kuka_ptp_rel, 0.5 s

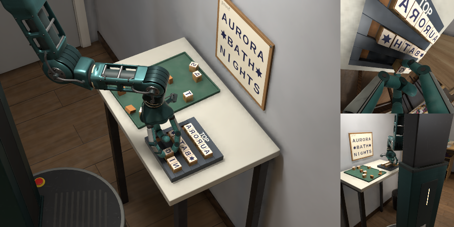R joints 19 9 87 9 -105 50, 432 -155 51, 18 -43 -89, 35 -81 46, 32, tips 0 30 107, 19 11 157, -19 11 157. Torso joints 791. Base. Camera 391 -1190 1357, 4 67 -74, 100 -8 -2

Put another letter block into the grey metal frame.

PTP_REL {A1 0.38, A2 0.38, A3 -2.68, A4 -0.40, A5 2.24, A6 -0.77}
GRIP(17.4)
